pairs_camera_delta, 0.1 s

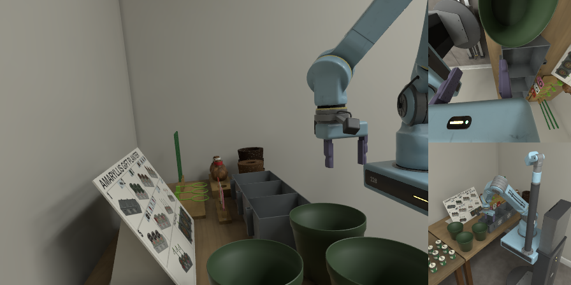R 260 43 632, 6 99 11, -97 8 -21, 72. Base. Camera 369, -9 -99 -12

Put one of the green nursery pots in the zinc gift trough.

position x=+6 y=+0 z=-12 rotation rx=+0.2 ry=+1.8 rz=+1.6
